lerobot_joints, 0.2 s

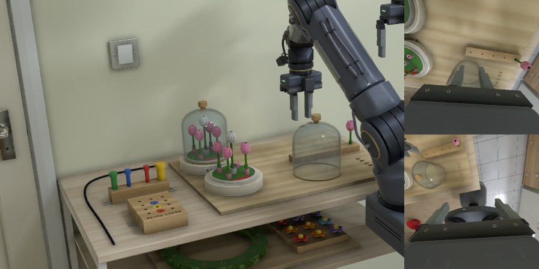R joints 92 -44 99 81 24 93 10, 377 -7 342, 0 0 -100, 0 -100 0, 110. L joints 0 35 8 81 -27 69 28, 533 215 156, -1 1 -100, 19 -98 -1, 34. Torso joints 537. Base. Camera -1097 894 673, 93 -22 -30, -25 -97 -7
{"right_j1.pos": 92.0, "right_j2.pos": -44.2, "right_j3.pos": 99.4, "right_j4.pos": 81.2, "right_j5.pos": 23.7, "right_j6.pos": 93.4, "right_j7.pos": 10.3, "right_grip.pos": 100, "left_j1.pos": 0.1, "left_j2.pos": 35.4, "left_j3.pos": 7.6, "left_j4.pos": 81.2, "left_j5.pos": -27.1, "left_j6.pos": 68.7, "left_j7.pos": 28.2, "left_grip.pos": 31, "t1.pos": 537.2, "forward.pos": 0.0, "left.pos": 0.0, "turn_left.pos": 0.0}

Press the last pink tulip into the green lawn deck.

{"right_j1.pos": 92.0, "right_j2.pos": -44.2, "right_j3.pos": 99.4, "right_j4.pos": 81.2, "right_j5.pos": 23.7, "right_j6.pos": 93.4, "right_j7.pos": 10.3, "right_grip.pos": 100, "left_j1.pos": -5.1, "left_j2.pos": 40.6, "left_j3.pos": 8.1, "left_j4.pos": 76.7, "left_j5.pos": -26.9, "left_j6.pos": 69.8, "left_j7.pos": 32.2, "left_grip.pos": 31, "t1.pos": 537.2, "forward.pos": -0.2, "left.pos": 0.1, "turn_left.pos": 0.0}
